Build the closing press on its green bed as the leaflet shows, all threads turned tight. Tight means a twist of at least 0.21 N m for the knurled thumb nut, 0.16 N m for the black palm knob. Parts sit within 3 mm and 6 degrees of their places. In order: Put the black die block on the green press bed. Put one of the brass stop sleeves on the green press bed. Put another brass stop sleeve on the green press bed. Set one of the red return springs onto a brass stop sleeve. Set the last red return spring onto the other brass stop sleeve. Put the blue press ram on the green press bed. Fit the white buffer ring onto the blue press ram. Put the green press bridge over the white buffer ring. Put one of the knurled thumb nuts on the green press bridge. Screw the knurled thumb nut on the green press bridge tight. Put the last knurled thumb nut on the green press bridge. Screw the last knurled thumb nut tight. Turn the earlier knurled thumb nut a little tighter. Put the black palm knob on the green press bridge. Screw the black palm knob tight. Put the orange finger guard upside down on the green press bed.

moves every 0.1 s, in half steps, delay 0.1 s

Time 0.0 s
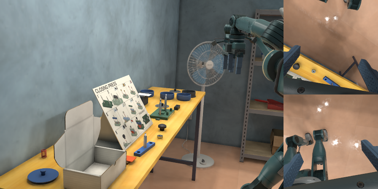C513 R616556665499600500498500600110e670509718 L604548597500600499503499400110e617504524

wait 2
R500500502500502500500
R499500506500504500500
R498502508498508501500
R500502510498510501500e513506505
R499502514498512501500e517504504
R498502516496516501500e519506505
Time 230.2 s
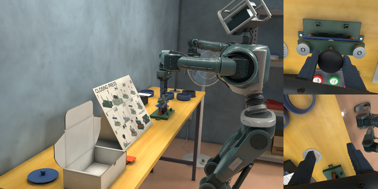C513 R585583779493599487587500450060e661538802 L535597705500600499444499417042e539543631

hold
hold
L498500501500502500540
L498500501500502500540
L500502502500502502540
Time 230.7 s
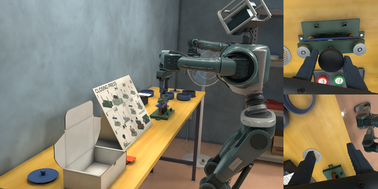C513 R585583779493599487587500450060e661538802 L535597705500600499441499419050e539543631

L502502500500500502540
L502500500500500500540
L500498500500500500535
hold
hold
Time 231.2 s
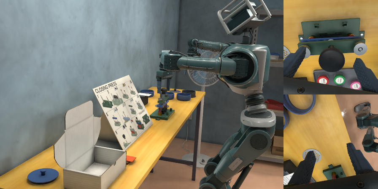C513 R584583779493599487587500450060e661538802 L535597706499600499441499419095e539543631

hold
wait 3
L500498500
L500478500
L499456496500498500500
L493438478500492500500
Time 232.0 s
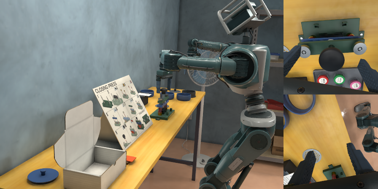C513 R584583779493599487587500450060e661538802 L535594706499600499441499419107e539540631

L485436453501486502500
L472462419503474505500
L464496393504464507500
L459518379504460509500
L460524377504460509500
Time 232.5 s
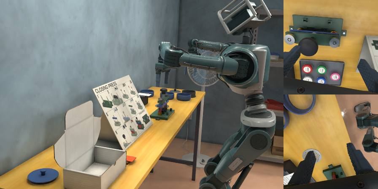C513 R585583779493599487587500450060e661538802 L530585690495600501457499410107e538537615

L459524379502460509500e523508382
L460524377502460509500e531508388
L458524377502460509500e538512396
L460524377500460510500e545512400
L460526375500460510500
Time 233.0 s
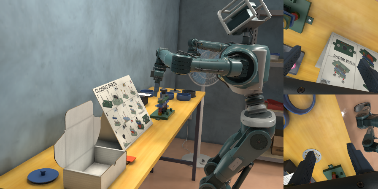C513 R584582779493599487587500450060e661538802 L520591658487599501492500400107e545540584

L460524377500460510500
L460522377498460510500
L460524377496460509500
L460524375496460509500
L460524375496460509500
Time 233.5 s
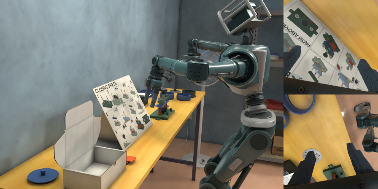C513 R585583779493599487587500450060e661539802 L510598622478597492532499405107e562544561

L461522373496460509500
L461524373496460509500
L462524376494462509500e533500473
L463524374494460509500e527500482
L463522374494460509500e520502486
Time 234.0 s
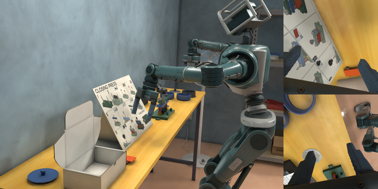C513 R585582779493599487587500450060e661538802 L501604592476595481560499420107e571546553

L463524374492460508500e510504492
L465526374490460506500
L464528376492462506500
L468538385492464506500
L472548403493470504500
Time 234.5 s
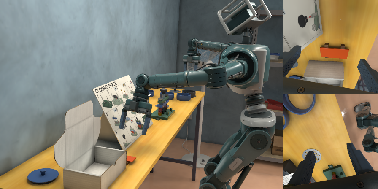C513 R585583779493599487587500450060e661538802 L492611559479592466585500447107e573547552

L482550440495480503500
L490544473498490501500
L498528493
hold
hold
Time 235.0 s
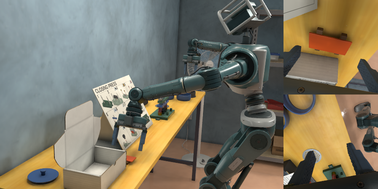C513 R584583779493599487587500450060e661538802 L489622544484590460592500462107e568550555

hold
hold
L495522505
L492542506
L494554507500502500500
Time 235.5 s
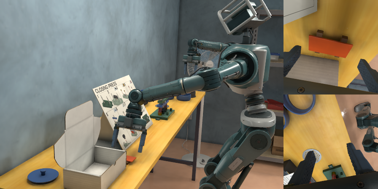C513 R585583779493599487587500450060e661538802 L488626545483590460592500461107e567551557

L497546503
L500528502
hold
hold
hold
L500500500500500500494
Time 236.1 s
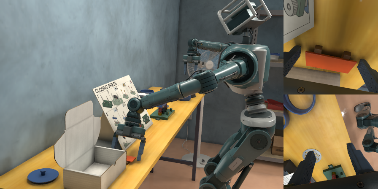C513 R585583779493599487587500450060e661538802 L487632545483590460592500461107e565553558

hold
L500500500500500500494
L500500500500500500494
L500500500500500500494
L500500500500500500494
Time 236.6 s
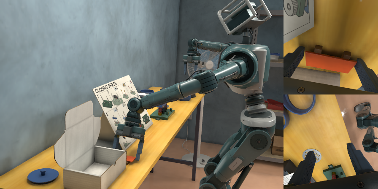C513 R585583779493599487587500450060e661538802 L487632545483590460592500461092e565553558

L500500500500500500494
L500500500500500500494
hold
L500500500500500500494
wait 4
L500490500
L500474500
L511454507505496497500
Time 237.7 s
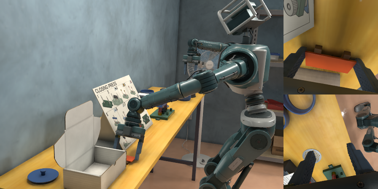C513 R584583779493599487587500450060e661538802 L487632545483590460592500461089e565553558

L531440516516488494500
L553438537530480487500
L574450567547474476500
L584462595557474471500
L586464613559478467500
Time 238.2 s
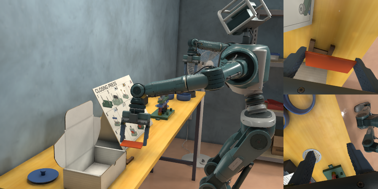C513 R585583779493599487587500450060e661538802 L497618553495597478596499472089e572548553

L583464623558482465500
L580462627557488462500
L578460626555490462500
L575456625552492463500
L573452625548494464500e499496498
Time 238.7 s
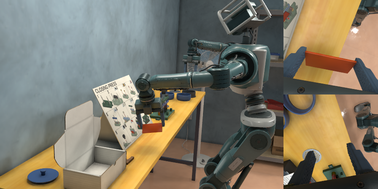C513 R584583779493599487587500450060e661538802 L518609584524593528596481482089e576547550

L569450624544494463500e496498501
L564450625540494460500e488502505
L562450626539492460500e486504507
L558450627535490459500
L556452627529488458500
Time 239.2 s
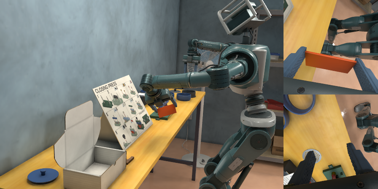C513 R585583779493599487587500450060e661538802 L535596616547564561588459476089e575547551

L551456628525486457500
L547458629521484458500
L543462630517482457500
L540466633511478455500e461512532
L535472634507476456500
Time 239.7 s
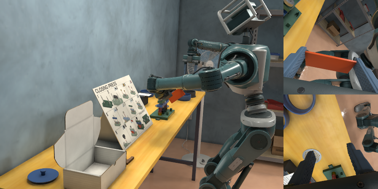C513 R585583779493599487587500450060e661538802 L547584649555530577571434475089e568550555

L533476636502472457500
L529484633498470458500
L527490634495468460500
L522498629492464463500e454522561
L520506620487462468500
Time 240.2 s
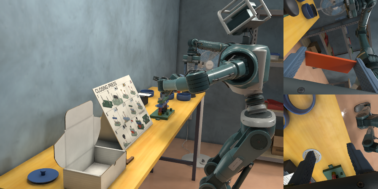C513 R585583779493599487587500450060e661538802 L555579683543511590547413488089e557556566

L517514607486462474500
L512520595484462482500
L508524584482460488500
L505528571482460491500
L502534558480460497500
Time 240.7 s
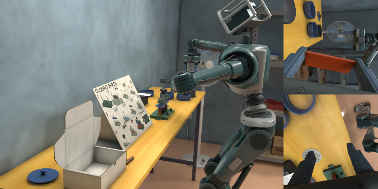C513 R584583779493599487587500450060e661538802 L558582711514516598528405511089e547560583

L499538547478460505500
L494538534477462511500
L491540520475462517500
L486542507472462524500
L483544494466462529500
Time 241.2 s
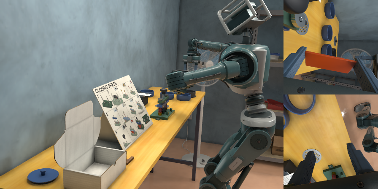C513 R585583779493599487587500450060e661538802 L558591722479534592525411538089e540561603

L480542483460464536500
L477542470457468541500
L473540460452472544500
L472536454450474545500
L473530450448478545500
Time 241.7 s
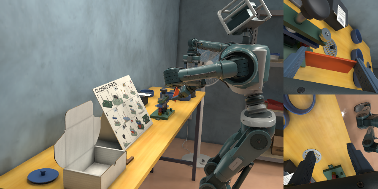C513 R585583779493599487587500450060e661538802 L552602716441548565533441574089e539560623

L473528448446484543500
L472526454449488539500
L474524463458490531500
L479522474471494520500
L485518486483496510500
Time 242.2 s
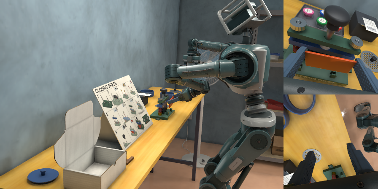C513 R585583779493599487587500450060e661538802 L546610704417545534534492594089e541558637

L491512494493498504500
L496504499
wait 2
L500500500
L500502500498500500500
L501506502496500501500
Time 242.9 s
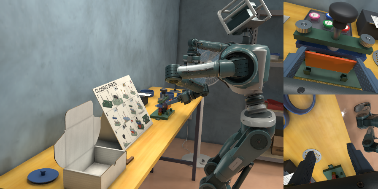C513 R585583779493599487587500450060e661538802 L543612702414543529532501595089e542559639

L501508502494500501500
L501508502494500501500
L501508502496500501500
L502510500
L500510500
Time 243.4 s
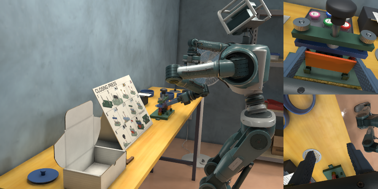C513 R585583779493599487587500450060e661538802 L544614703414544527532506594089e542559640

L500508500
L500506502
L501504504
L501502504
L501502502502500499500
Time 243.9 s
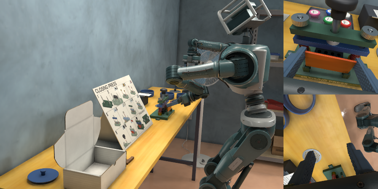C513 R585583779493599487587500450060e661538802 L544616703414544526532506594089e543560641

L501504502505500497500
L500508500507500498500
L500508500507502498500
hold
hold
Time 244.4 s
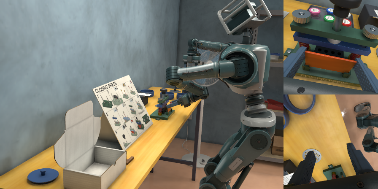C513 R585583779493599487587500450060e661538802 L544617703415544528532503595089e543561640

hold
L501508502502500499500
L500516500504500499500
L500518500
L500514500
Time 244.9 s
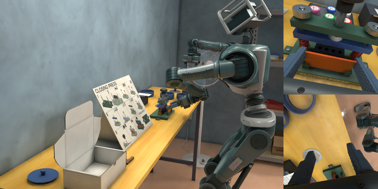C513 R585583779493599487587500450060e661538802 L544619703415544529532500595089e543563639

hold
L500504502
hold
hold
L500502500500500498521
hold
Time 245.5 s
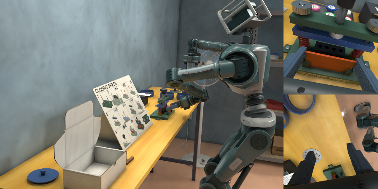C513 R585583779493599487587500450060e661538802 L544621703415543529532501595089e543564639

hold
L500500500
hold
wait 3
L506492499
L515478496
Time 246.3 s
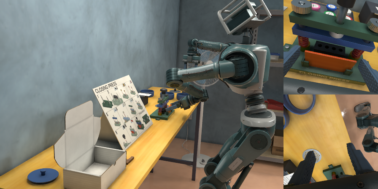C513 R585583779493599487587500450060e661538802 L544621703415544529532500595110e543564639

L533468510
L551464535
L566466559
L573468573
L574470576
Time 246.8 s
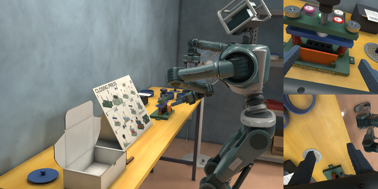C513 R585583779493599487587500450060e661538802 L553613709415544529532500595110e546564648

L571470573e555488587
L562474560e549474576
L545480544e538474555
L526488527e522482530
Le509490513
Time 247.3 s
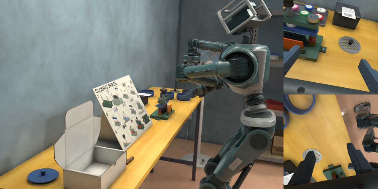C513 R585583779493599487587500450060e661538802 L570606726415544529532501595110e559561668

hold
hold
hold
hold
hold
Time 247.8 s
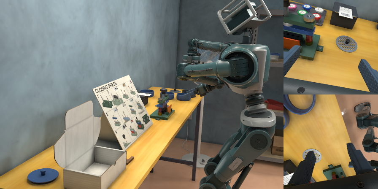C513 R584583779493599487587500450060e661538802 L571606728415544529532500595110e560560670

hold
hold
hold
hold
hold
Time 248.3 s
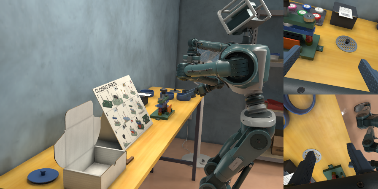C513 R585583779493599487587500450060e661538802 L571606728415544529532500595110e560560669

done
